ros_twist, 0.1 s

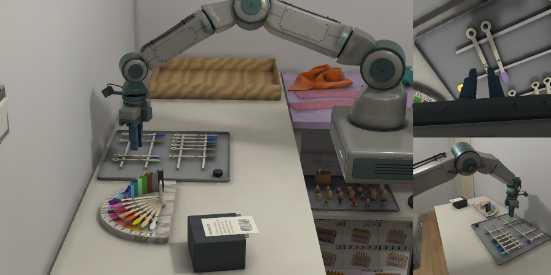R 724 21 65, 0 0 -100, -29 -96 0, 17. Base. Camera 433 1792 806, 5 -93 -37, -100 -5 0

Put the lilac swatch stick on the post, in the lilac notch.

twist: {linear: {x: 0.016, y: -0.086, z: -0.026}, angular: {x: 0.00, y: 0.01, z: 0.73}}
gripper: {position: 0.017}
cmd_vel: {linear: {x: 0.000, y: 0.000}, angular: {z: 0.00}}
